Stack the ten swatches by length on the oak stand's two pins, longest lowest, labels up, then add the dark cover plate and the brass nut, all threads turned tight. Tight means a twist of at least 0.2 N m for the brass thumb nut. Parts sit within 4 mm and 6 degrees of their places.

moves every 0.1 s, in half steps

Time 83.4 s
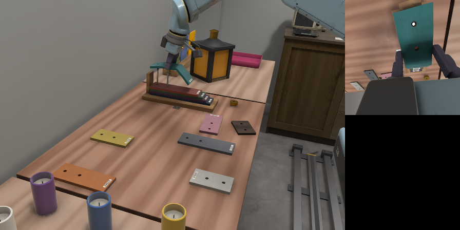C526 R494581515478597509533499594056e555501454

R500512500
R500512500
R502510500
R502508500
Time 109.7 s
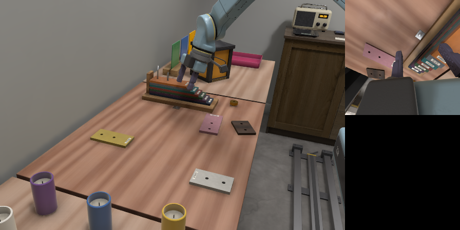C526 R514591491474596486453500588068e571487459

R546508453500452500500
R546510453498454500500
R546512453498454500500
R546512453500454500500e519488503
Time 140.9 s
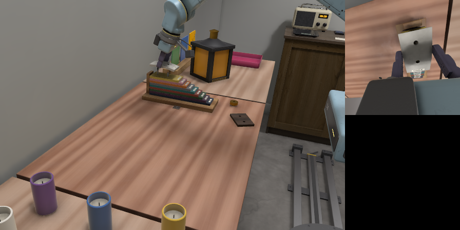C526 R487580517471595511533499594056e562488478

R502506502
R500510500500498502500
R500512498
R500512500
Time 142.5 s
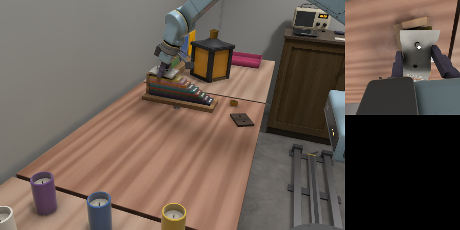C526 R488589518470595511532499595052e560492481

hold
hold
R502498502498500498505
R504498501
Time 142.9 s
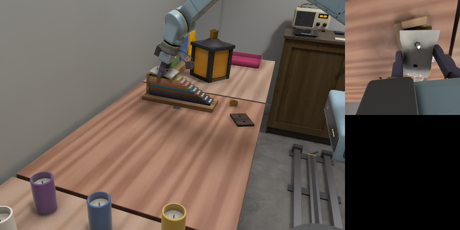C526 R488589518471595510532500595057e560492481

R506498501498502500500
R508498497
R508498497500500500500
R508498497
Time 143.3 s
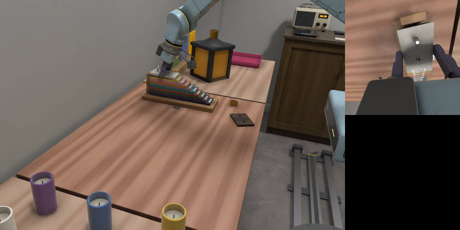C526 R490589517470595510533500594057e561491481

R510498498
R510498498
hold
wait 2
R500500498500500500511
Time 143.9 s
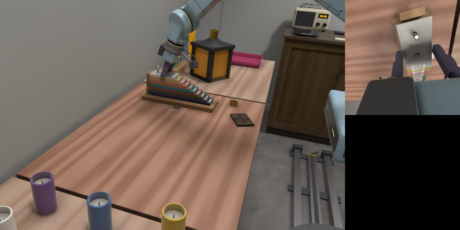C526 R491589517470595510533500595057e562490481

R499494496
R503476493500502500500
R511460492500506500500
R535462479500520500500
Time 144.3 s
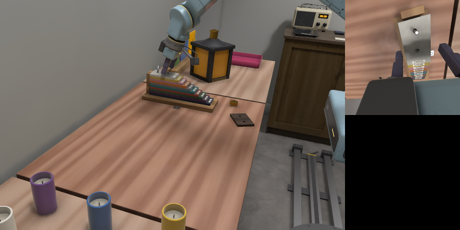C526 R492585516470595511534500594068e563486479

R561478464500532498500
R573496456500538498500
R575510456500540500500
R577518455500542500500
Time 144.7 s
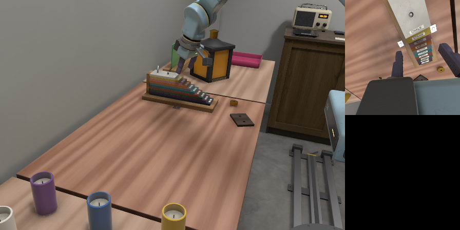C526 R507582507474595518558501581068e567476466

R575518456502540498500
R577518455500540498500
R577518455500542500500
R576520458500540500500
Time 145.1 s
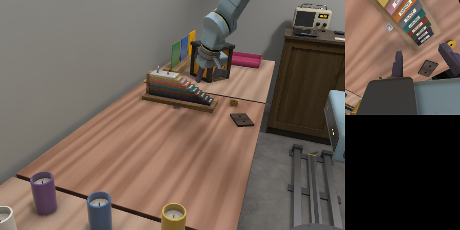C526 R523586498481595525580501559068e569473453

R577524453500540498500
R577530455500540498500
R575540456500540498500
R570558459500538498500
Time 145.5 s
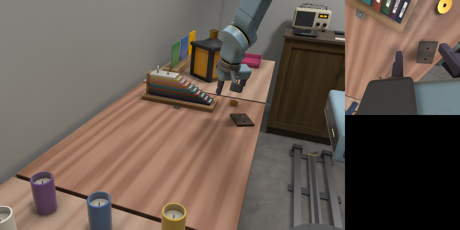C526 R538591489488595529593501536068e569473442

R562572462500532500500
R542568476500520500500
R521554490500510498500
R506530497
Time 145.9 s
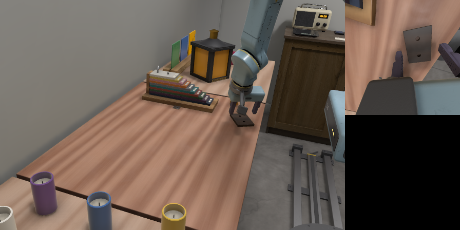C526 R549606482495595531599500516068e563481444

R500510498500500500500
hold
R500500500
hold
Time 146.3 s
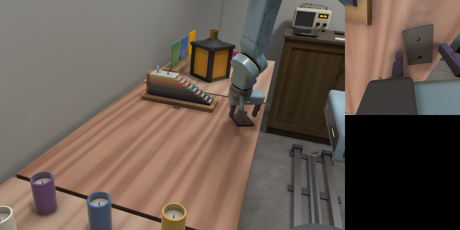C526 R549608482495595531599500516068e562482445

R502504500
R504508501
R504510501
R504510501
